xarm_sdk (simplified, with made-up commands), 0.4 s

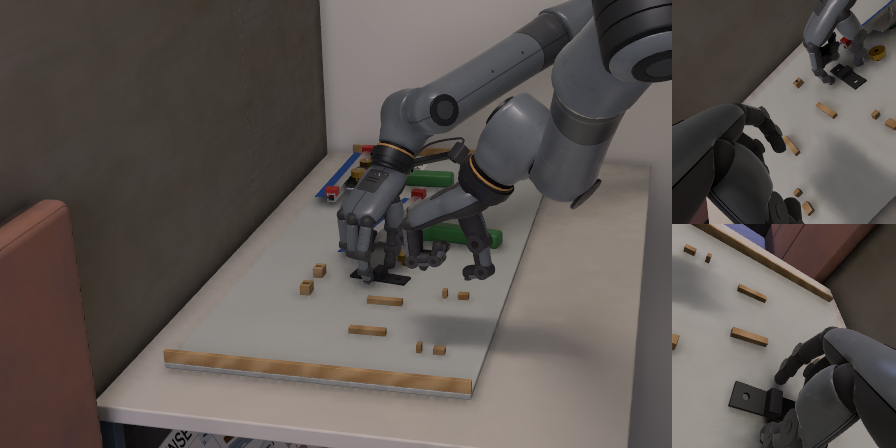R 652 -62 27, 0 2 -100, 42 91 2, 25, tips 16 18 124, 26 75 125, 6 43 75, -13 40 66. L 513 119 101, -1 -1 -100, -98 18 1, 30, tips 18 -15 108, 27 -78 109, 6 -44 75, -13 -40 67. Camera 238 1329 650, 30 -88 -36, -95 -30 -5
right.set_servo_cartesian([652.1, -62.2, 27.1, 179.1, -0.4, 155.0])
right.set_gripper_position(224)
right.move_thumb(16.3, 17.6, 124.1)
right.move_index(26.1, 75.3, 124.8)
right.move_middle(5.6, 43.5, 74.9)
right.move_ring(-13.1, 40.0, 66.2)
left.set_servo_cartesian([513.4, 119.0, 101.2, 179.5, -0.4, -100.1])
left.set_gripper_position(264)
left.move_thumb(17.7, -14.7, 108.0)
left.move_index(26.9, -78.4, 109.1)
left.move_middle(5.6, -43.7, 74.5)
left.move_ring(-13.1, -40.3, 66.6)

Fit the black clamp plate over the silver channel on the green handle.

right.set_servo_cartesian([651.5, -62.2, 26.7, 179.2, -0.4, 155.1])
right.set_gripper_position(144)
right.move_thumb(16.9, 24.6, 123.4)
right.move_index(26.0, 69.6, 124.8)
right.move_middle(5.6, 43.5, 75.0)
right.move_ring(-13.3, 40.0, 66.3)
left.set_servo_cartesian([513.0, 119.2, 101.4, 179.5, -0.4, -100.1])
left.set_gripper_position(260)
left.move_thumb(17.7, -14.3, 108.0)
left.move_index(26.8, -78.6, 109.2)
left.move_middle(5.6, -43.7, 74.6)
left.move_ring(-13.2, -40.5, 66.4)
